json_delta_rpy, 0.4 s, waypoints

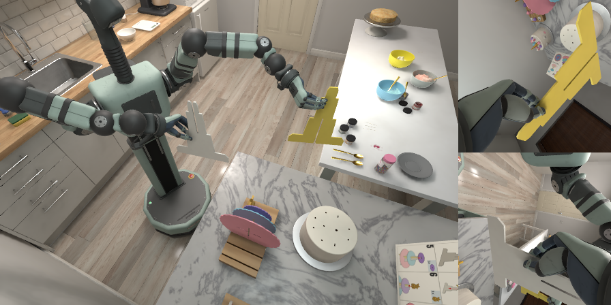R 436 48 449, 54 47 -70, -71 70 -7, 0, tips 13 32 104, 18 44 106, 4 43 104, -11 40 102. L 662 423 524, 74 63 -24, -60 78 17, 0, tips 12 -33 105, 17 -45 106, 3 -44 104, -10 -40 102. Base. Camera 942 -163 1024, -50 37 -79, 63 78 -3

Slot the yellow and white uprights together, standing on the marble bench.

{"right": {"position": {"x": -0.5, "y": 0.2, "z": 0.4}, "rotation": {"roll": 0.1, "pitch": 0.0, "yaw": 0.0}, "thumb": {"thumb_x": -0.8, "thumb_y": 16.4, "thumb_z": -6.3}, "index": {"index_x": -1.1, "index_y": -11.8, "index_z": -5.1}, "middle": {"middle_x": 0.0, "middle_y": -2.7, "middle_z": -1.4}, "ring": {"ring_x": 0.5, "ring_y": -2.3, "ring_z": -1.1}}, "left": {"position": {"x": -0.6, "y": 0.2, "z": 0.3}, "thumb": {"thumb_x": 0.6, "thumb_y": -18.9, "thumb_z": -8.0}, "index": {"index_x": -0.2, "index_y": 14.1, "index_z": -5.9}, "middle": {"middle_x": 0.2, "middle_y": 2.1, "middle_z": -1.0}, "ring": {"ring_x": 0.6, "ring_y": 3.4, "ring_z": -1.6}}, "base": {"forward": -21.4, "left": 107.4, "turn_left": 6.1}}
